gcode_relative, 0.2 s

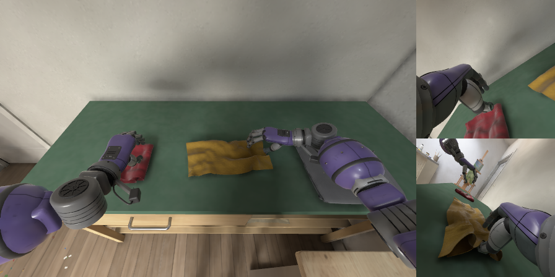R 522 -186 162, 14 51 -85, 23 82 53, 40, tips 15 19 124, 21 74 126, 4 75 125, -13 74 122. L 439 215 259, 56 0 -83, -83 0 -56, 31, tips 15 -23 125, 21 -70 125, 4 -70 125, -12 -71 121. Base. Head 0 49. Camera 144 0 651, 66 0 -75, 0 -100 0

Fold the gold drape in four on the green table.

T1 G91 G1 X-0.9 Y-1.7 Z-1.1 A0.0 B0.3 C0.0 S35.1
T1 M100 (thumb) 0.0 -0.9 0.5
T1 M100 (index) 0.0 -1.6 0.4
T1 M100 (middle) 0.0 -3.1 0.0
T2 G91 G1 X0.0 Y0.0 Z0.0 A0.0 B0.0 C0.0 S31.6
